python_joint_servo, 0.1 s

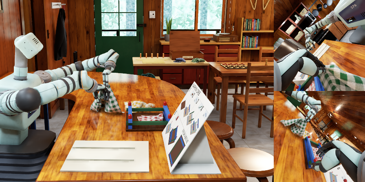R joints 96 81 -68 122 107 -43 27, 488 -98 1173, 20 28 -94, 55 76 34, 28, tips 13 19 104, 18 60 105, 3 60 105. L joints 76 76 -43 99 164 -88 -24, 469 181 1179, -2 -27 -96, 5 96 -27, 0, tips 12 -30 105, 18 -39 104, 3 -38 105. Torso joints 264. Base. Camera 695 -1695 1626, -3 97 -24, 100 3 0
right.servo_j([1.674, 1.412, -1.181, 2.138, 1.863, -0.752, 0.479])
right.gripper.move(0.028)
right.move_thumb(0.013, 0.019, 0.104)
right.move_index(0.018, 0.060, 0.105)
right.move_middle(0.003, 0.060, 0.105)
left.servo_j([1.327, 1.329, -0.747, 1.725, 2.857, -1.543, -0.421])
left.gripper.move(0.000)
left.move_thumb(0.012, -0.030, 0.105)
left.move_index(0.018, -0.039, 0.104)
left.move_middle(0.003, -0.038, 0.105)
torso.move(0.264)
base.move(0.000, 0.000, 0.000)

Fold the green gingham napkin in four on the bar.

right.servo_j([1.677, 1.412, -1.179, 2.136, 1.867, -0.756, 0.478])
right.move_index(0.017, 0.060, 0.105)
left.servo_j([1.324, 1.270, -0.648, 1.690, 2.860, -1.540, -0.348])
left.move_thumb(0.016, -0.061, 0.089)
left.move_index(0.015, -0.022, 0.095)
left.move_middle(0.004, -0.029, 0.100)
torso.move(0.263)
